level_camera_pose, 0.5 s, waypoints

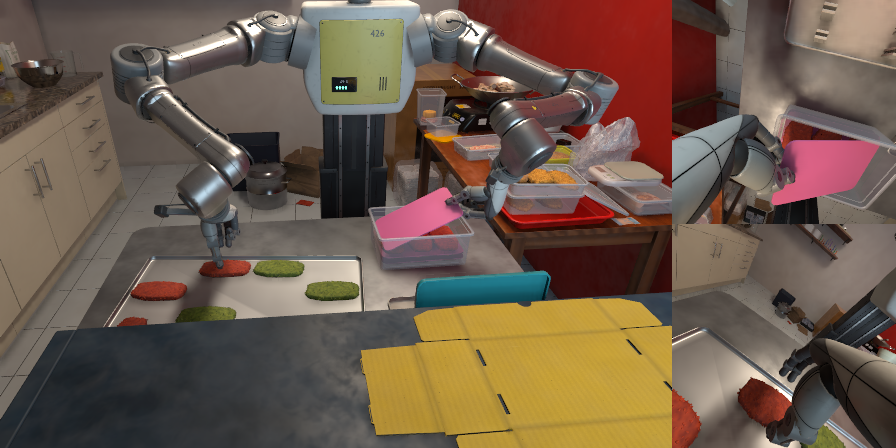R -260 559 886, 1 100 2, -2 -2 100, 65, tips 12 10 134, 26 91 135, 7 91 135, -11 44 71. L 262 484 962, -70 38 60, -47 -88 0, 0, tips 17 -43 134, 24 -57 135, 5 -55 135, -11 -47 60. Base. Camera 614, 0 48 87, 100 1 0
R435640471501600502498498600065t500500500i500500500m500500500r500500500 L566621491430538560453412500000t500500500i500500500m500500500r500500500 B500500500

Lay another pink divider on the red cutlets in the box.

R435646471500600503499497600062t500503500i500499500m500499500r500499500 L565621491434547558448415510000t500501500i500499500m500499500r500501500
